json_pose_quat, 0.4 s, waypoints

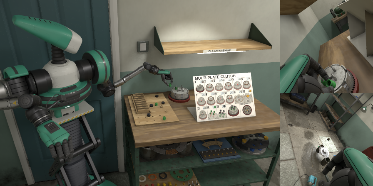R 485 -202 278, 13 2 -99, 97 21 13, 5, tips 15 32 125, 16 61 126, 7 43 74, -10 40 66, -21 39 59. L 108 761 144, 27 25 -93, -39 -85 -34, 4, tips 15 -35 124, 16 -61 125, 6 -45 63, -10 -42 56, -22 -42 51. Base. Camera 1076 -389 801, -67 59 -44, 66 75 0
{"right": {"position": [0.485, -0.202, 0.278], "rotation": [0.046, 0.626, 0.777, 0.050], "gripper": 0.005, "thumb": [0.015, 0.032, 0.125], "index": [0.016, 0.061, 0.126], "middle": [0.007, 0.043, 0.074], "ring": [-0.010, 0.040, 0.066], "little": [-0.021, 0.039, 0.059]}, "left": {"position": [0.108, 0.761, 0.144], "rotation": [0.155, -0.957, 0.221, -0.105], "gripper": 0.004, "thumb": [0.015, -0.035, 0.124], "index": [0.016, -0.061, 0.125], "middle": [0.006, -0.045, 0.063], "ring": [-0.010, -0.042, 0.056], "little": [-0.022, -0.042, 0.051]}, "base": [0.000, 0.000, 0.000]}

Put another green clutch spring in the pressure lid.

{"right": {"thumb": [0.015, 0.033, 0.125], "middle": [0.006, 0.043, 0.074]}, "left": {"position": [0.127, 0.869, 0.145], "rotation": [0.050, -0.985, 0.164, -0.034], "gripper": 0.000, "thumb": [0.017, -0.047, 0.120], "index": [0.018, -0.049, 0.121], "ring": [-0.011, -0.042, 0.057], "little": [-0.022, -0.042, 0.050]}}
